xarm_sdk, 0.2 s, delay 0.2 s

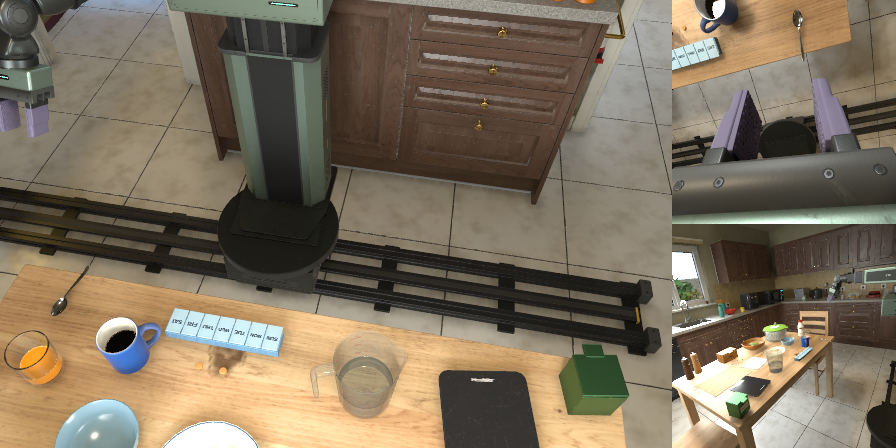R 587 -214 418, 43 -4 -90, -9 -100 0, 46. Base. Camera 1212 455 1068, -61 -12 -78, -19 98 -1
arm.set_servo_cartesian([586.5, -213.9, 417.7, -179.7, -25.7, -5.5])
arm.set_gripper_position(413)
base.move(0.0, 0.0, 0.0)

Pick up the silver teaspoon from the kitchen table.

arm.set_servo_cartesian([586.5, -213.8, 401.1, -179.7, -25.6, -5.5])
